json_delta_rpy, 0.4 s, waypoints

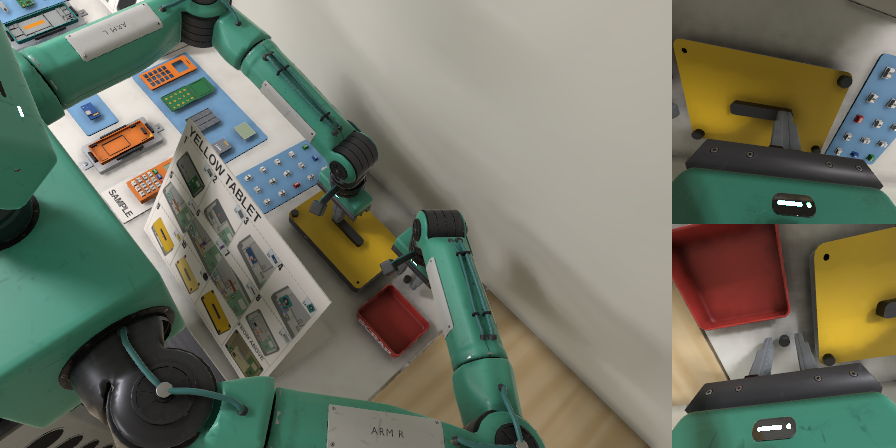R 569 -266 29, -1 0 -100, 0 100 0, 32. L 541 -71 51, 0 0 -100, 0 100 0, 0. Base. Camera 114 -391 948, 40 30 -87, 74 -66 11

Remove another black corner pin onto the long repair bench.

{"right": {"position": {"x": 19.2, "y": 33.9, "z": 34.7}, "rotation": {"roll": -0.1, "pitch": -0.6, "yaw": 0.0}}, "left": {"position": {"x": 0.1, "y": 0.4, "z": -7.9}}, "base": {"forward": 0.1, "left": 0.0, "turn_left": 0.0}}
